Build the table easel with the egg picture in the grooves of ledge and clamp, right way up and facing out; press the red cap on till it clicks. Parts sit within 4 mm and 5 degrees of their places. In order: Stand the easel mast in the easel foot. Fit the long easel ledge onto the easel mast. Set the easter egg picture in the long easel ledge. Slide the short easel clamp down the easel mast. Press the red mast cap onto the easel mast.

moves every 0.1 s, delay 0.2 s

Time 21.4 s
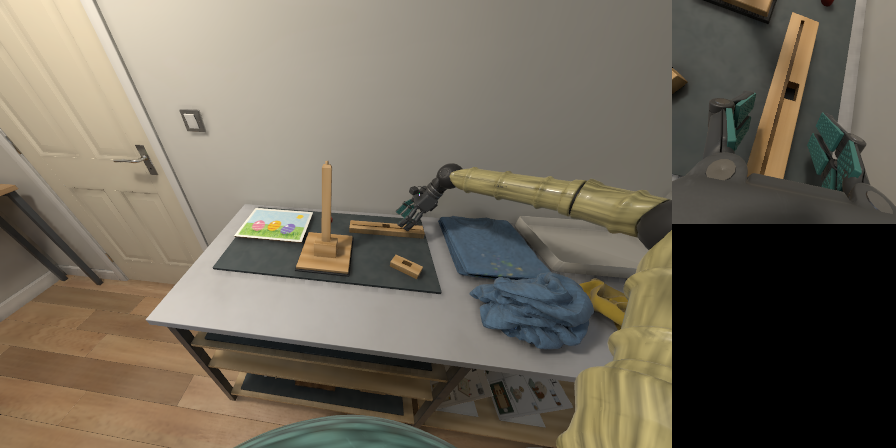C537 R567634436446584508513499599079e653563326

R496515497
R497520498499499500500
R499520499
R500515499
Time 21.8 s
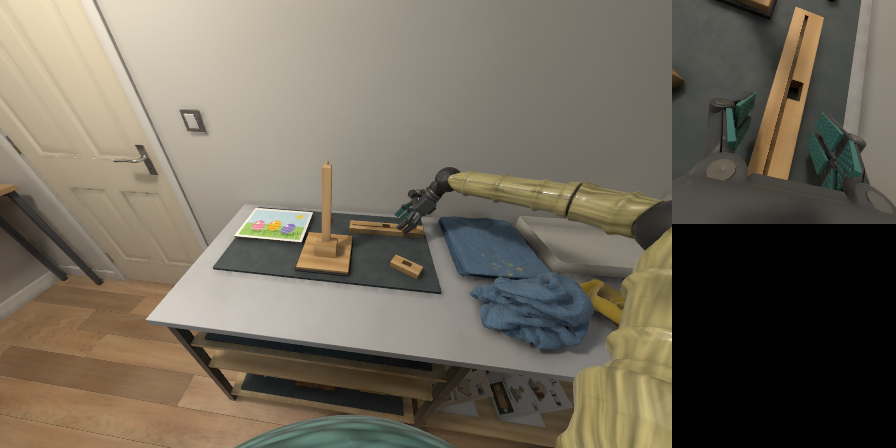C537 R566640435446584506512501599079e652564327

R500509499
hold
hold
R499499500500500500460
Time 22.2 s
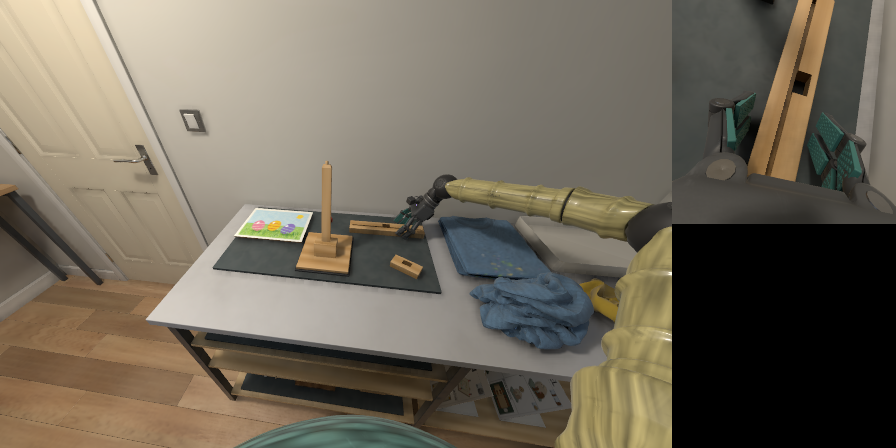C537 R567645435446584506512501599079e652566328

R499499500500500500460
R499499500500500500460
R500499500500500500460
R499500499500500500490
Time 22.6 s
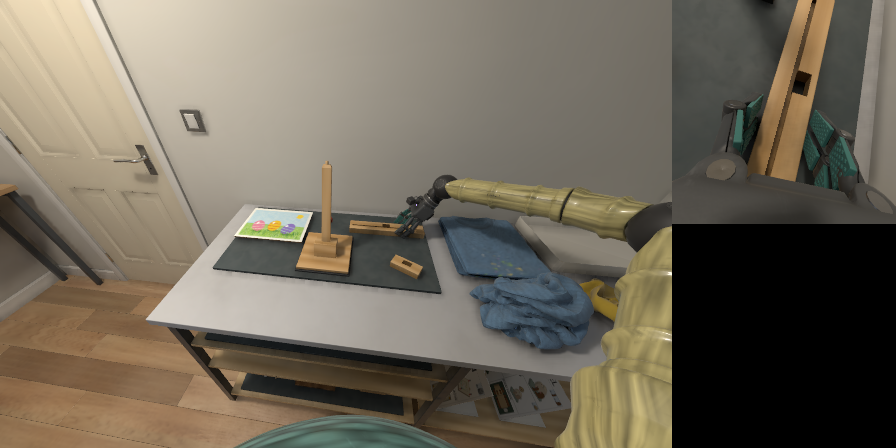C537 R566645435446584506512501599055e652566328

R499500499501500500490
R499498499500500500490
R499492500
R499484500
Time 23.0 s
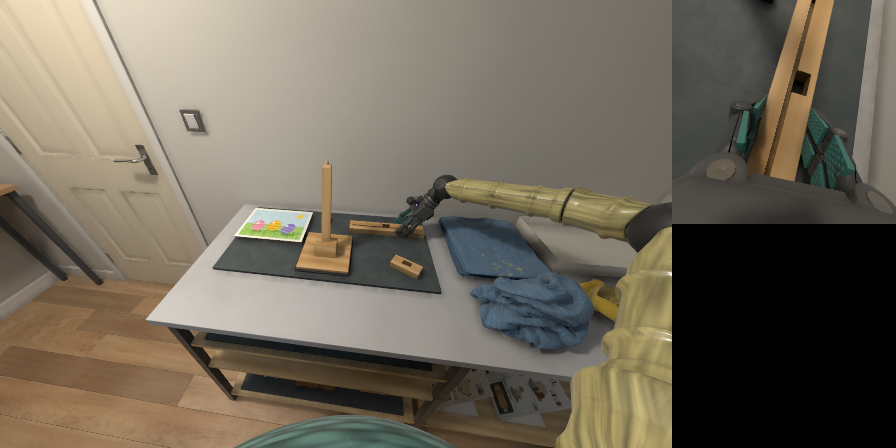C537 R566645435446584506512501599054e652566328

R499476500
R500472499
R500476500
R499485499
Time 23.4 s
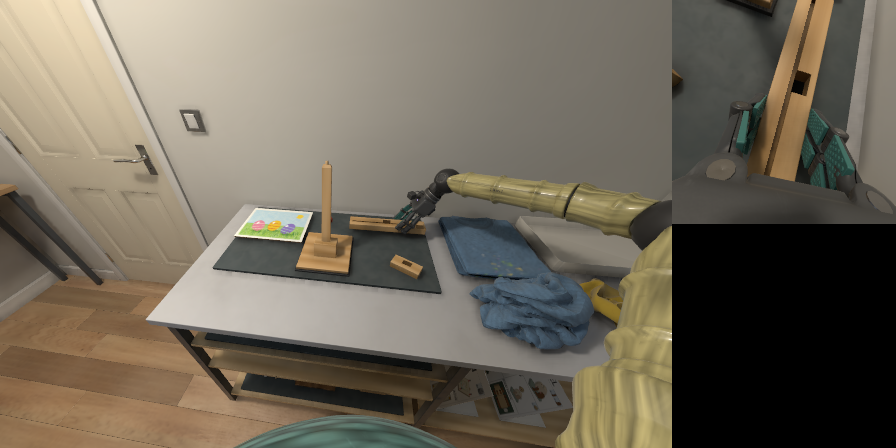C537 R566636435447584506512500599054e653563327

R499492500
hold
hold
R499499499501500501500
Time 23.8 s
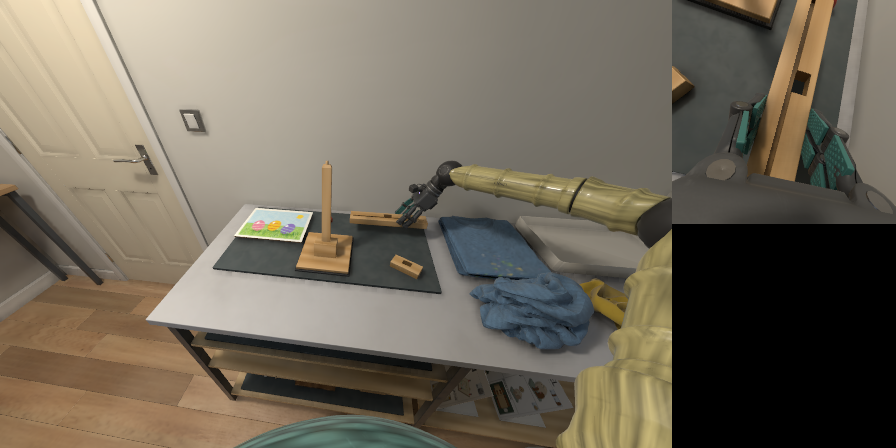C537 R567632435447584506512501599054e653562326

hold
hold
hold
hold
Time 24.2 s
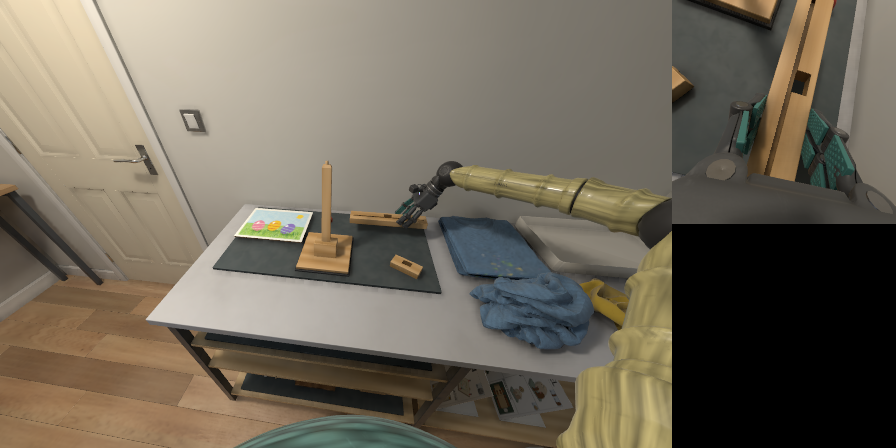C537 R566632435446584506512500599054e653562326

hold
R499499500
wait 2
R499498499
hold
R498492499
R495481498499500501500
R491467497
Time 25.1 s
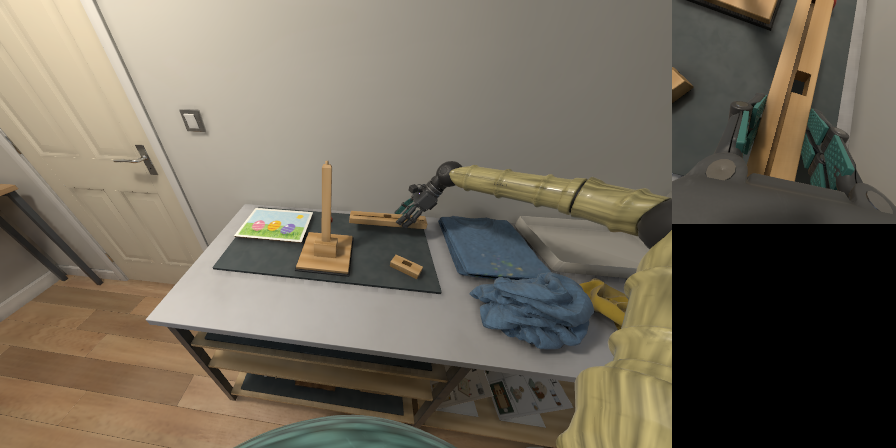C537 R566631435446584506512500599054e653562326

R488454496
R486446495499500501500
R486445495498500501500
R485446495
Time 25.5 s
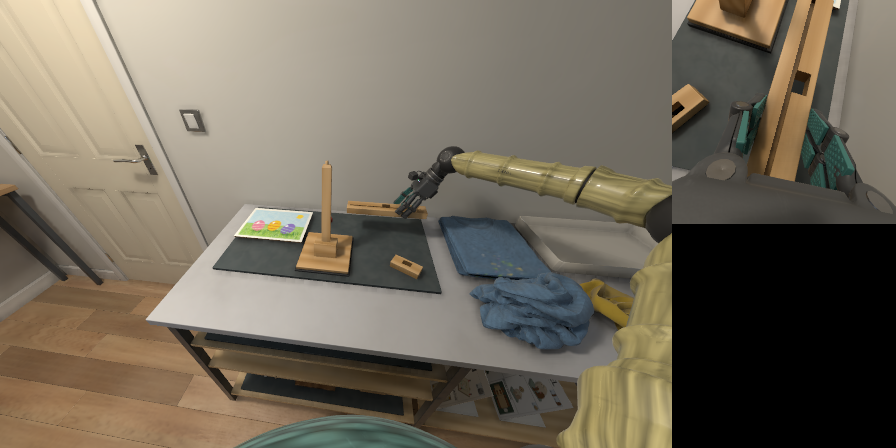C537 R562614433446584505512501599054e652556325

R484447495498500501500
R483447495
R482446495498500501500
R482447494
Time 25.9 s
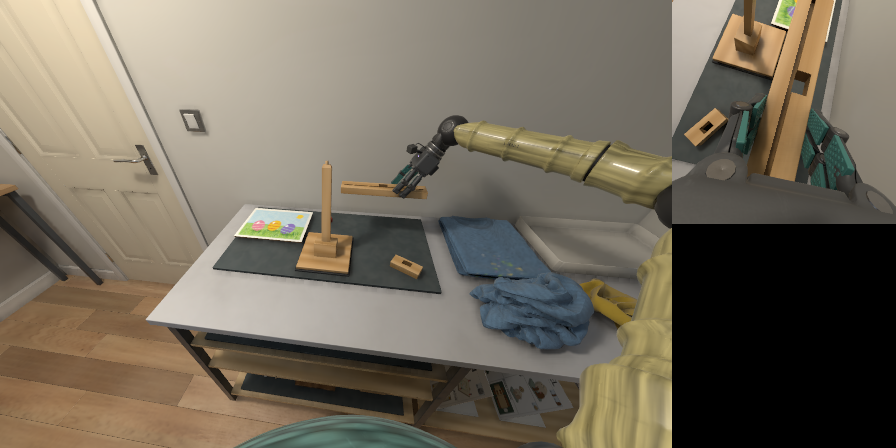C537 R555591431445584503512504599054e649547326

R481448493498500501500
R479449493498500501500
R476449493498500501500
R474450492498500501500
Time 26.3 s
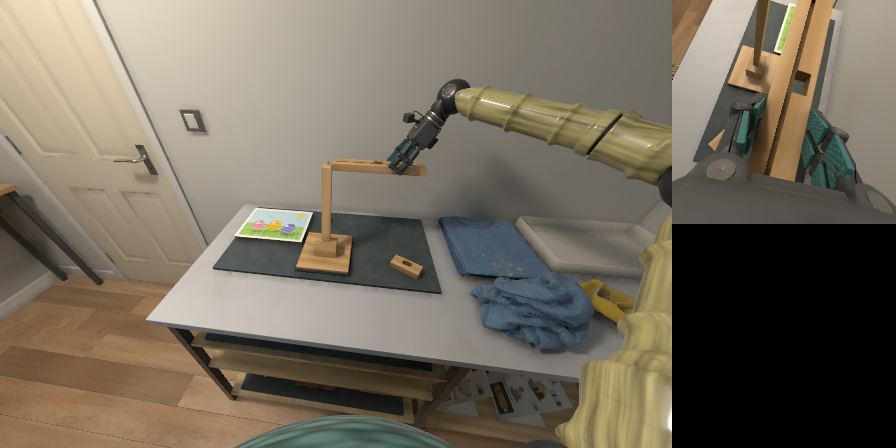C537 R547568428445584501512507599054e643538328

R472452490497500501500
R467457488497500501500
R461464487497500501500
R456479485496499501500
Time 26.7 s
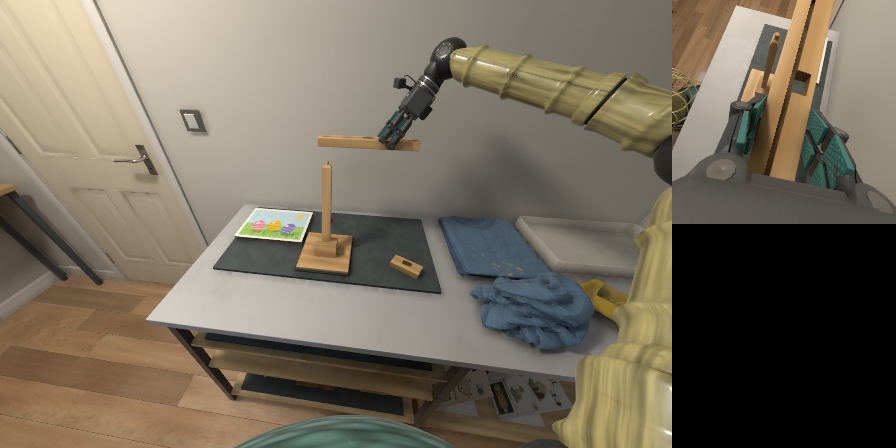C537 R535548424445583497512511599054e635528330

R453499484495499501500
R456517485496500501500
R464530487496500501500
R474530490
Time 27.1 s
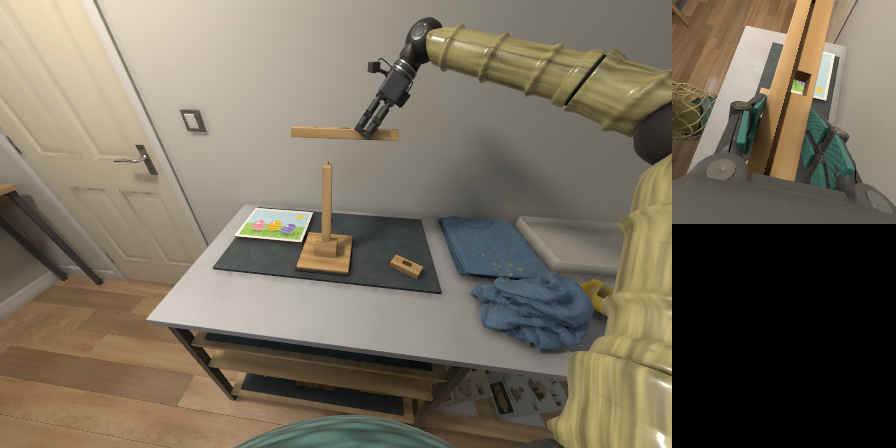C537 R514548417445583491512518598054e627523335

R484522494498500502500
R491512497
R497505499
hold
